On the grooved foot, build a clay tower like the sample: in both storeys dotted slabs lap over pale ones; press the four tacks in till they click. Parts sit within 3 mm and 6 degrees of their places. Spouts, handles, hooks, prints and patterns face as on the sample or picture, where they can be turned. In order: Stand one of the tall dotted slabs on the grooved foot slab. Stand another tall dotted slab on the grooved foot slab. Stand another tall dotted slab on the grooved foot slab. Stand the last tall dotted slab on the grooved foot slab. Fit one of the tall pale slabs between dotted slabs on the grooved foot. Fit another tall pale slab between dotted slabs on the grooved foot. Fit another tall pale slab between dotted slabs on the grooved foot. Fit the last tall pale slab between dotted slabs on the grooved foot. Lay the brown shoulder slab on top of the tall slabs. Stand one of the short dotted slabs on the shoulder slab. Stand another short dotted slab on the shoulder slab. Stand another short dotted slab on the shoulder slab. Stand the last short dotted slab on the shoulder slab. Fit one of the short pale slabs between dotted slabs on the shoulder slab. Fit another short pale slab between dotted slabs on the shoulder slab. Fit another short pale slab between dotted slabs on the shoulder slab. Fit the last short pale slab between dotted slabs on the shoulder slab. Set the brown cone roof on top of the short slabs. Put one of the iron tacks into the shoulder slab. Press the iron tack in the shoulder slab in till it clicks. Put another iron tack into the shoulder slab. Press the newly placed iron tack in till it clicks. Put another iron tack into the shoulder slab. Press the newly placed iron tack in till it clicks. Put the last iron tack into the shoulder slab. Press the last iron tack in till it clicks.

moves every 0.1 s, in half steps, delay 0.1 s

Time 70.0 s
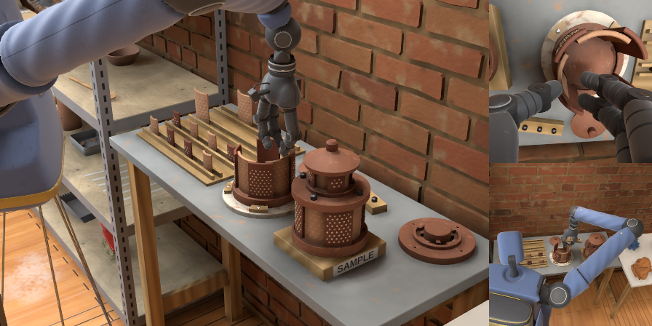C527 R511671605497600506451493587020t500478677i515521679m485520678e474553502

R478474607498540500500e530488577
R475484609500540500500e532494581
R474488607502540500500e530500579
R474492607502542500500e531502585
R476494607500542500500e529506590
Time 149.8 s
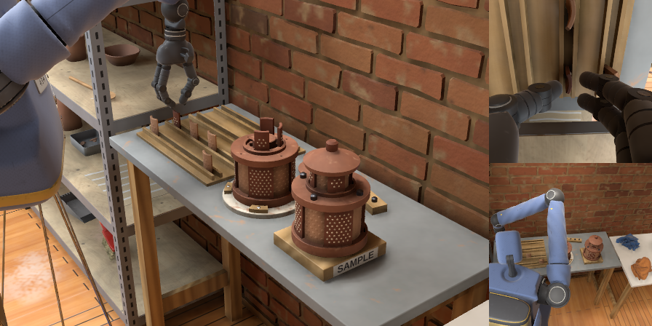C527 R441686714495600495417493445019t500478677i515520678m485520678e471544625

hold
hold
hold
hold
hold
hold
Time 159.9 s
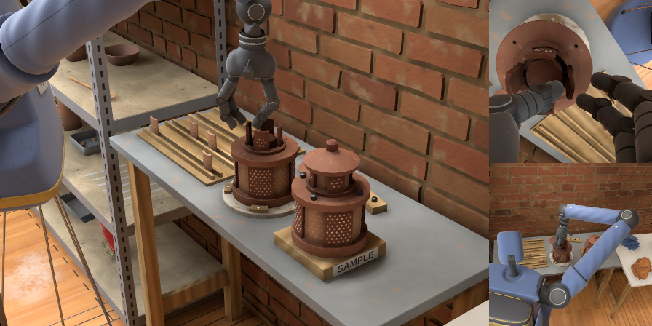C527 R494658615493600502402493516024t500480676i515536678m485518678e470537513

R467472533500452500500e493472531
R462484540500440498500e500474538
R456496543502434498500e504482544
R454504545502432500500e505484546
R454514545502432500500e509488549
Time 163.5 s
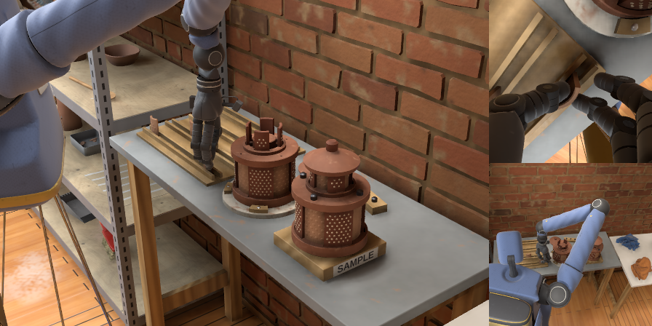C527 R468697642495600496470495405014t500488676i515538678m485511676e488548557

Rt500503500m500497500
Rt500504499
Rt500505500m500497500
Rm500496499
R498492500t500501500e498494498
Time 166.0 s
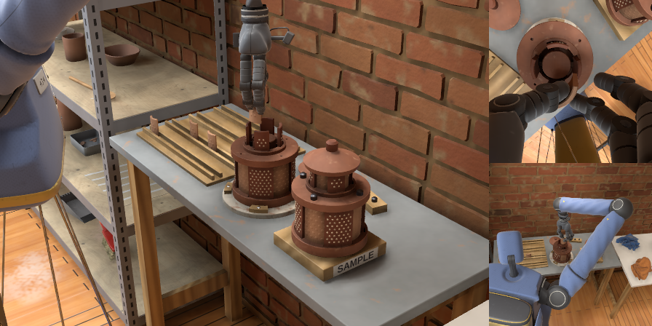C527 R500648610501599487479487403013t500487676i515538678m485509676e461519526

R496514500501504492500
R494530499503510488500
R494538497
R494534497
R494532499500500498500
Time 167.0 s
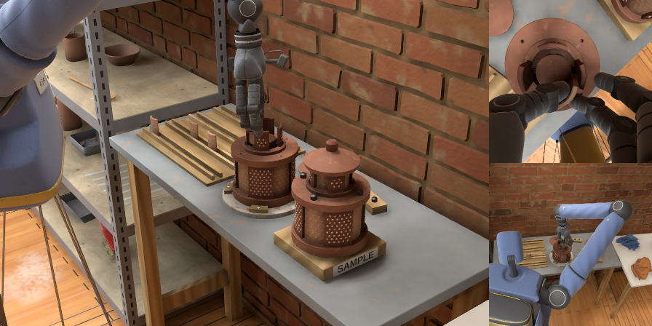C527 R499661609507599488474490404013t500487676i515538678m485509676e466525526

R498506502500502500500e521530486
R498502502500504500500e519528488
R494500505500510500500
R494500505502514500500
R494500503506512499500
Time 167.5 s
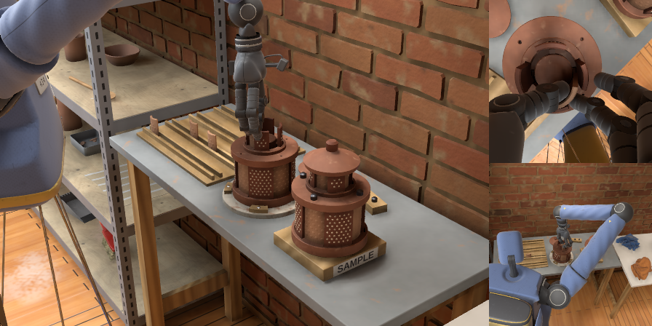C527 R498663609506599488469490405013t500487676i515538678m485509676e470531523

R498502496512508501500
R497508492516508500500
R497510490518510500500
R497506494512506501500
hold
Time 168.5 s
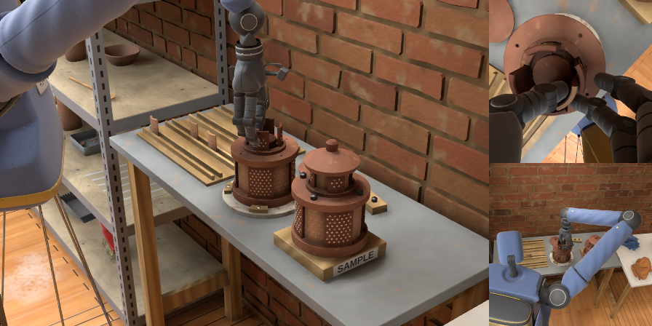C527 R498665608505600500461502408016t500486675i515538678m485510675e469538509

Rt500496500m500504501
Rt500496501m500504502
Rt500497501m500504501
Rt500498501m500504501
Rm500504501
Rm500503501
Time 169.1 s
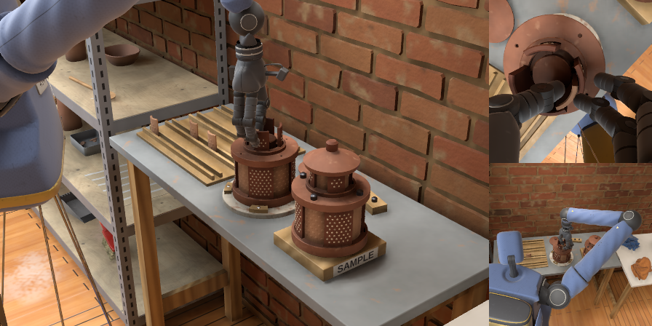C527 R498665608505600500461502408023t500481676i515538678m485515677e469538509

hold
hold
R498464502
R495432509e473468495
R483422534
R470434563498498502500
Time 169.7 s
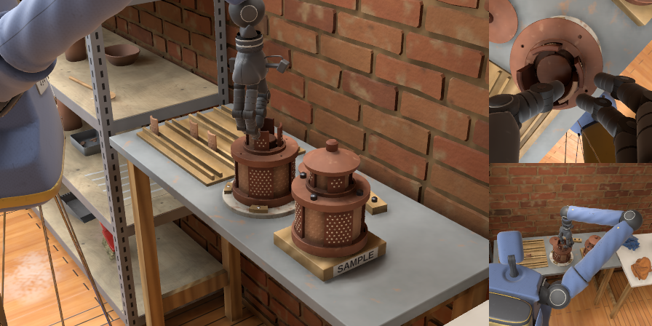C527 R498657609505600500461502408025t500481677i515538678m485518678e465532511

R462466586496496504500
R457496597498494504500e525486588
R456520599498494504500e531496591
R455528597498496504500e535506593
R455536595499496506500e537516593
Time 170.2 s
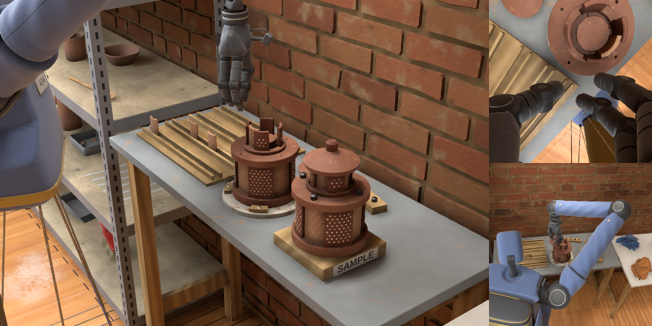C527 R489652630502600498464499407025t500481677i515538678m485518678e469527529

R455542595501496506500e537522595
R457548593500494504500
R458552589500494504500
R460560584500496504500
R462564580500496504500e531544593
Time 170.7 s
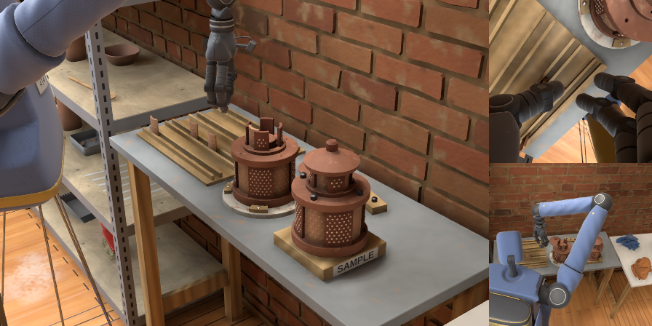C527 R477666657497600497469496405025t500481677i515538678m485518678e480534562

R465572572e527546588
R470576561500498502500
R480568540
R490552521
R495528507
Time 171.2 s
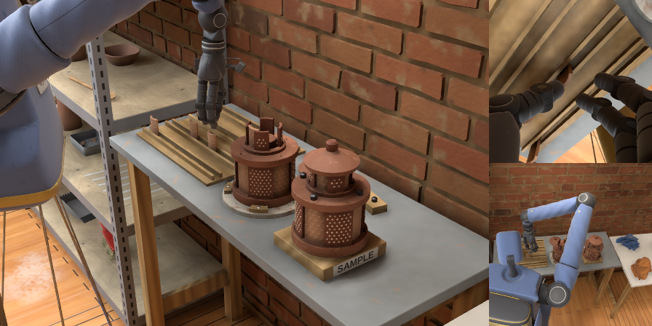C527 R471684672495600495471494404025t500481677i515538678m485518678e486544580

hold
hold
hold
R498510502
R498522502
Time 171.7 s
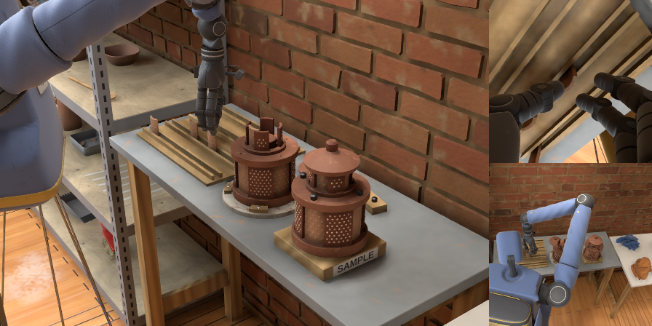C527 R470687673495600496471495404025t500481677i515538678m485518678e487547581

R498532502500502500500
R498532502
R496528500e509518507
R496520500
hold
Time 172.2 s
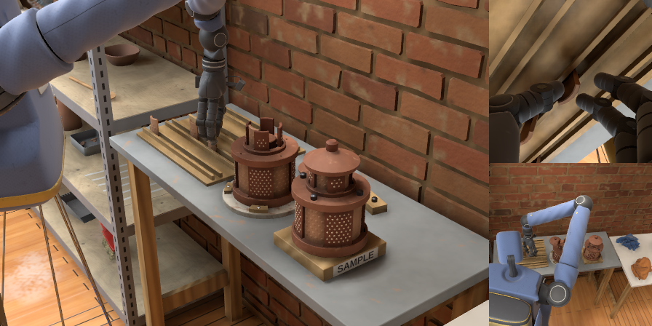C527 R470695673495600496470495405025t500481677i515538678m485518678e490552583

R498502500
hold
hold
Rt500504500m500496499
hold
Rt500504500m500496499
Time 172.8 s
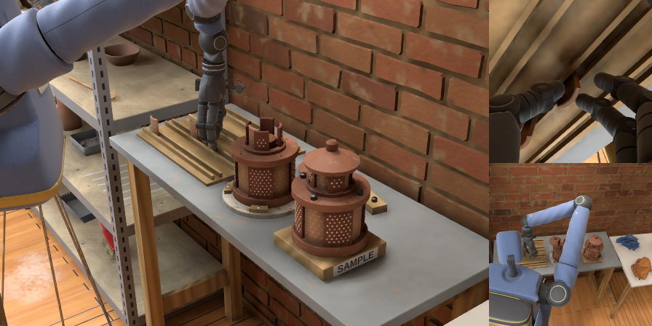C527 R470697673495600496470495405022t500482677i515538678m485517677e490553584

Rt500505499m500496499
Rt500505499m500496499
Rt500505499
Rm500496500
hold
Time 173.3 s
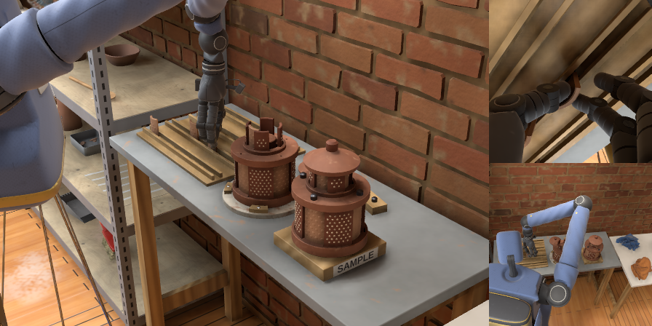C527 R470697673495600496470495405013t500489676i515538678m485512676e490553584

Rt500503500
R498498502m500496499
Rm500495498
Rm500494497
R498492500t500501499m500496498
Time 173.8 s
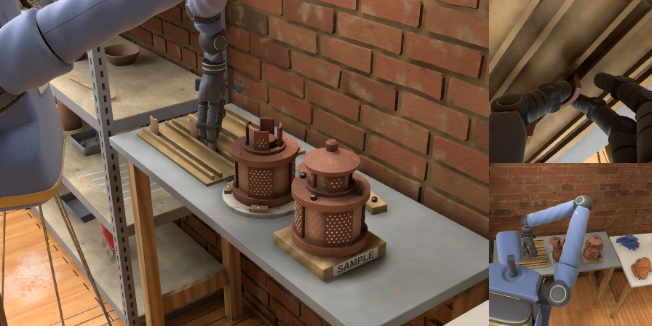C527 R470697673495600496470495405012t500490676i515538678m485511677e490553584

R498464500m500496498
R500432498500498500500
R505406489500490500500
R512396477498480500500e464428457
R522398462498468498500e455422452
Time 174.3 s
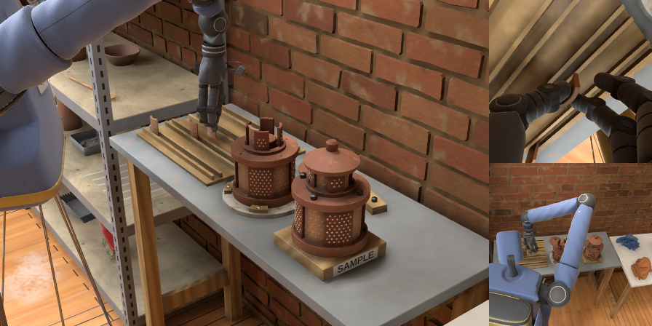C527 R471682671496600496475495403012t500489676i515538678m485510676e486545579

R529406451496460498500e456428444
R534416440496452498500e456436440
R538422434496448498500e454438438
R541428428496444496500e453442432
R543432425498440496500e453448430
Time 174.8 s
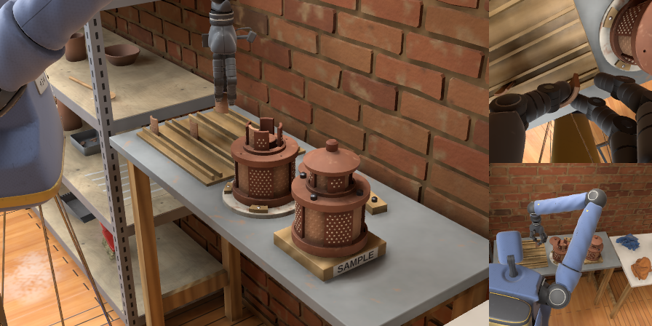C527 R480658655500600493516493402012t500489676i515538678m485510676e474526563

R544440421496438496500e453456428
R546444419498436496500e452462424
R548452415497434494500
R550458413497432494500
R551468411497430494500
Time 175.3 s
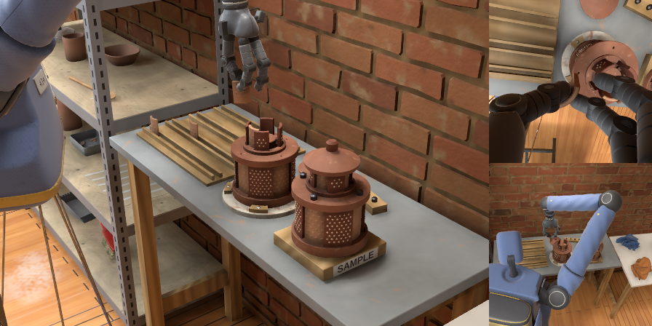C527 R494643630508599494572490431012t500489676i515538678m485510676e458513537

R551478411499428494500
R546496419499436494500e492532398
R537514432500446496500e509548411
R526532455500464498500e517542444
R512534481500482498500
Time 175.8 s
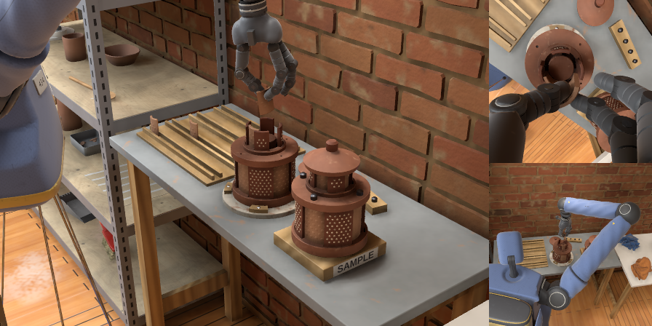C527 R506643611513599501596488474012t500489676i515538678m485510676e455518516

R500520498498492498500
R496506502498498498500
hold
hold
hold
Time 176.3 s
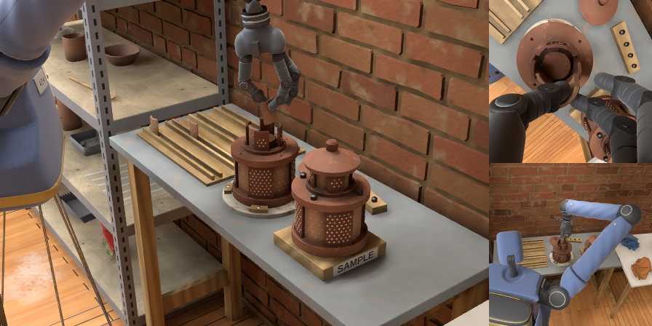C527 R506648609514599501597487480012t500489676i515538678m485510676e457521514

hold
R496512502504502500500
R496528502506504501500
R498536498
R502536498
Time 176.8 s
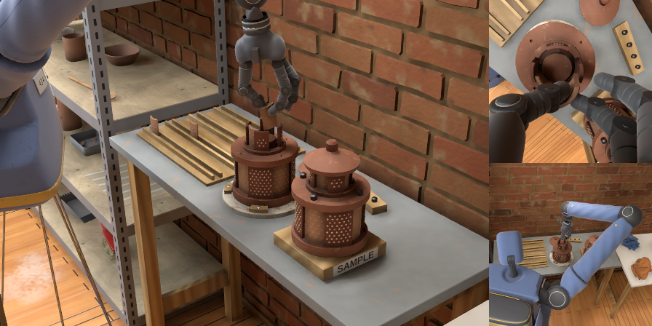C527 R507652609513599503597488477012t500489676i515538678m485510676e458524512

R500532498e525538486
R500526500502500498500e528548477
R498522500e524540482
R498518500
R496514502
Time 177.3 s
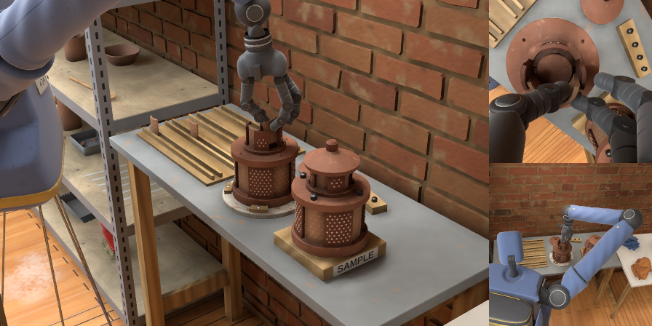C527 R507660608513599504597488477012t500489676i515538678m485510676e464532509

R496510502
R496504500500502500500
R496502500500504500500
R496500500500508500500
R494500499498514502500
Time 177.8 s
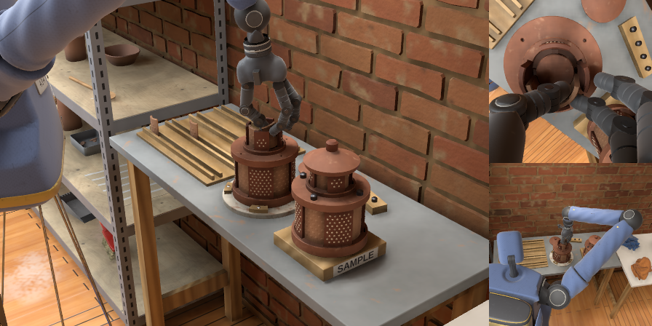C527 R507663608514599504596488475012t500489676i515538678m485510676e466534509

R498500500499512506500
R504502502499508512500
R508508501500508516500
R508510503500510518500
R504506502
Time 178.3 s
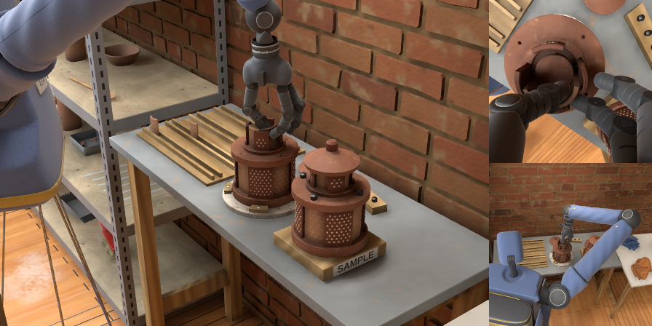C527 R508665608502600502594499465012t500489676i515538678m485510676e469537511

hold
R496496502500500500500
R496498502
Rt500498499m500502499
hold
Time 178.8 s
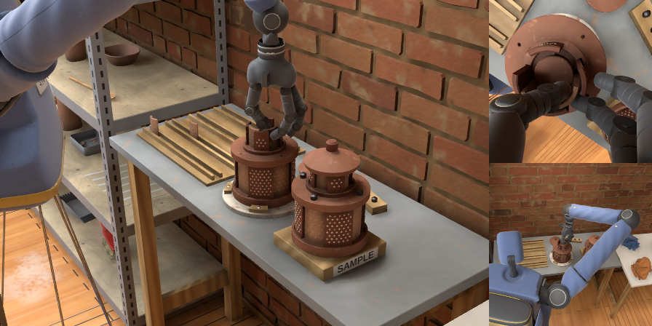C527 R508665608501600502593500464012t500489676i515538678m485510676e470537511

hold
Rt500498499m500502499
Rt500497500m500502500
Rt500496501m500503501
Rt500495501m500504501
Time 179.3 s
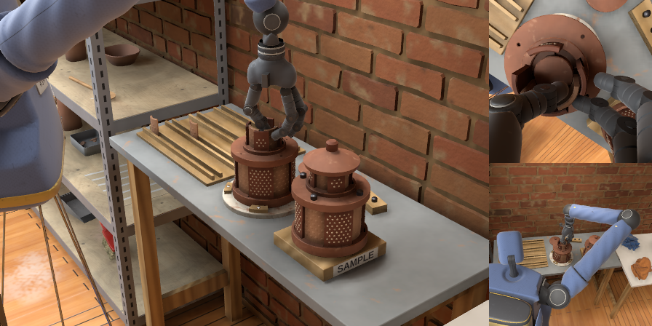C527 R508665608501600502593500464018t500485675i515538678m485513675e470537511

Rt500495501m500504501
Rt500497501
Rm500501501
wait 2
Rm500500501
R498492502m500501501
R496462502
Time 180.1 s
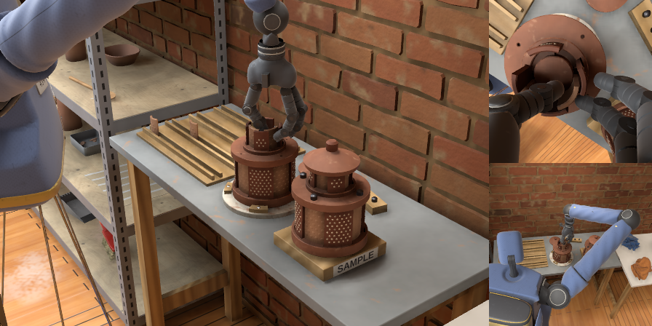C527 R508665608501600502593500464025t500480677i515538678m485517677e469537511

R493434507500504500500m500501501e476470500
R477428532498516500500
R460442562498530498500
R448468584496540500500
R443490592496546500500e524488576
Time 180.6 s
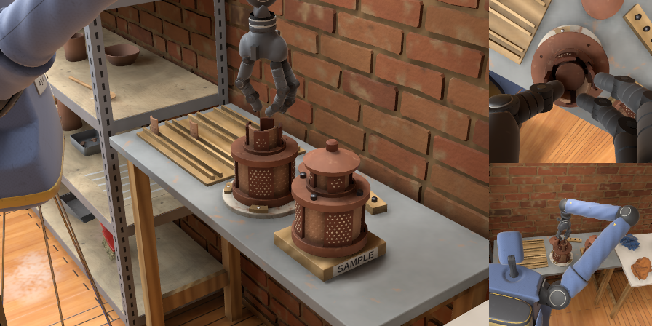C527 R503651617502600501587499450025t500480677i515538678m485519678e466530516

R439508594498548500500e528496582
R437514595498548500500e530504583
R437520593498548500500e533512585
R441524590498546502500e533516587
R441528590500546502500e531520589
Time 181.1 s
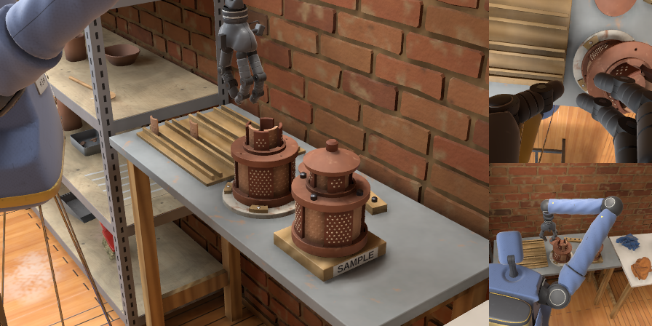C527 R488655641501600497557497418025t500480677i515538678m485519678e473528539

R441532592500546500500
R443534590500546500500
R442536588498546502500
R444540586498544502500e523538594
R444544588500544502500e519540595
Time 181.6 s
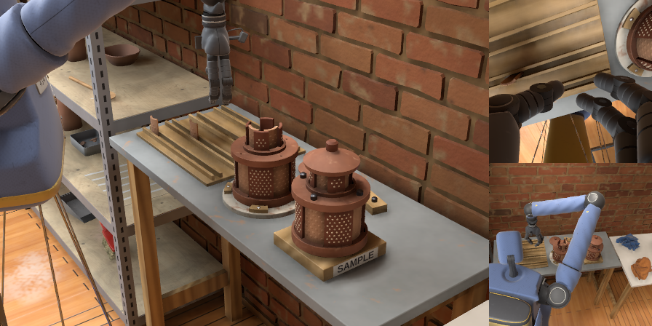C527 R471665668499600495515496401025t500480677i515538678m485519678e481536571

R446548586500542502500
R446552584500542502500
R449558575500538500500
R455562569500536500500
R467558550502524500500
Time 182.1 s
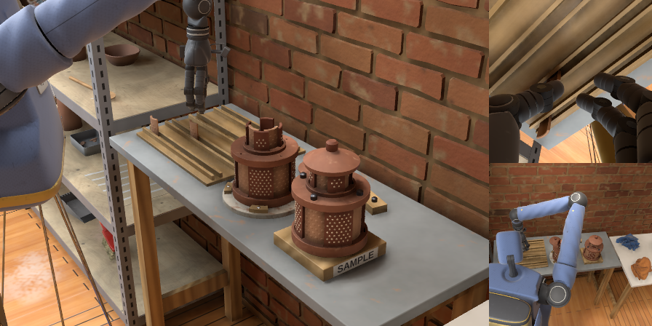C527 R460679687496600495481495402025t500480677i515538678m485518678e485547592

R479548530502514502500
R491526511
R496508502502502500500
hold
R498498500
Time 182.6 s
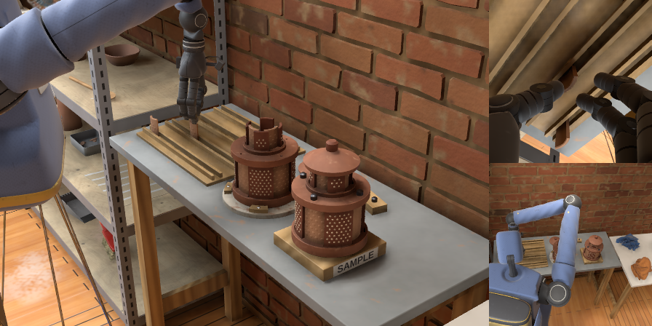C527 R456688693495600497472495404025t500480677i515538678m485518678e488556600

hold
hold
R498498500
hold
R498498500
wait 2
R498510502
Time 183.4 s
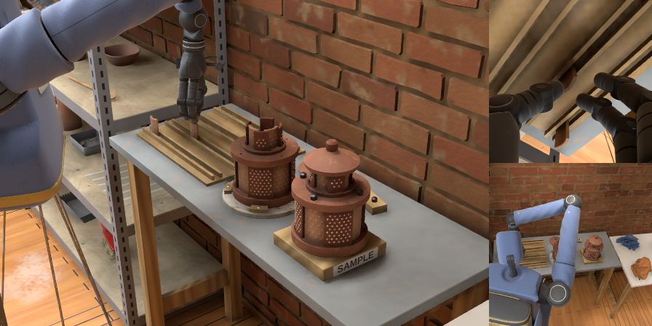C527 R456687693495600497472496404025t500480677i515538678m485518678e488556600

R496524502498502500500e503514512
R496532500
R498532500
R498526502
R498520502
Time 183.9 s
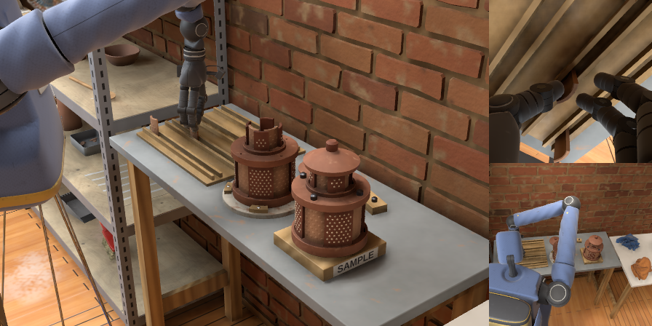C527 R456695693495600496471494405025t500480677i515538678m485518678e489560602

R498512500
R498504500
hold
hold
Rt500504500m500495499
hold
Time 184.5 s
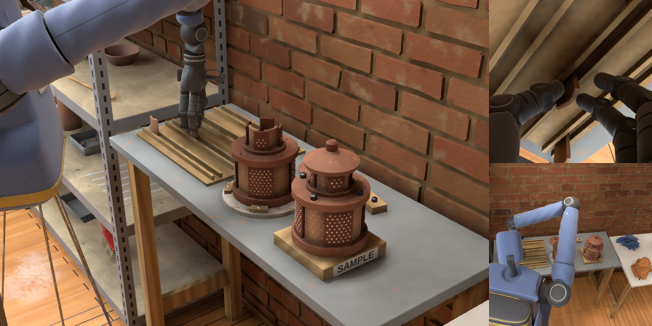C527 R456697693495600496471495404025t500480677i515538678m485518678e490562603

Rt500504500m500495499
Rt500505499m500495498
Rt500505499m500495498
Rt500505499m500495499
Rm500496499
